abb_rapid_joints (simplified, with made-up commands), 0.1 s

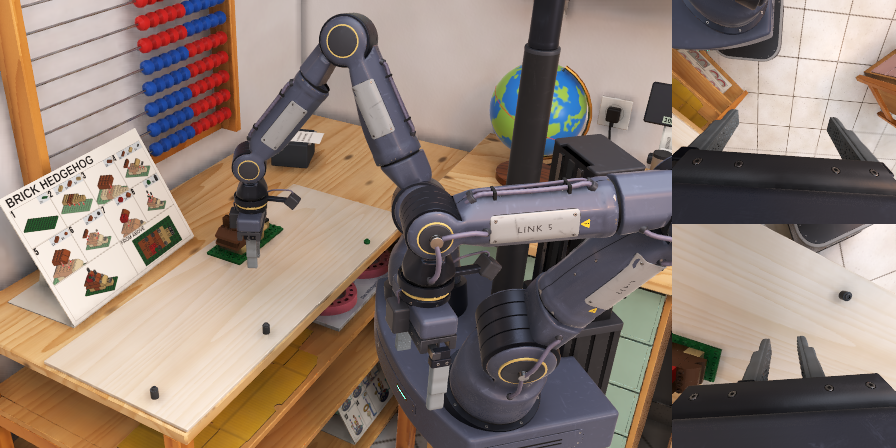R joints 18 20 -13 115 -22 37 4, 354 -390 122, 0 0 -100, 30 95 0, 31. L joints -14 -22 -5 121 -22 85 13, 241 270 337, 0 0 -100, 0 100 0, 110. Torso joints 535. Base. Camera 564 1016 1021, -23 -83 -50, -97 26 1
T_ROB_R: MoveAbsJ [18.2,19.6,-12.8,115.1,-22.0,37.4,4.0], v10, fine, tool0;
T_ROB_R: g_MoveTo 31.4;
T_ROB_L: MoveAbsJ [-14.1,-21.9,-4.7,121.2,-21.7,84.8,12.6], v10, fine, tool0;
T_ROB_L: g_MoveTo 110.0;
Set_torso [534.8];
Set_base [0.0,0.0,0.0];

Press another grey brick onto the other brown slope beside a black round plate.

T_ROB_R: MoveAbsJ [6.1,20.6,-16.5,120.6,-23.8,34.3,29.3], v500, fine, tool0;
T_ROB_L: MoveAbsJ [-14.1,-21.9,-4.7,121.2,-21.6,84.7,12.6], v10, fine, tool0;
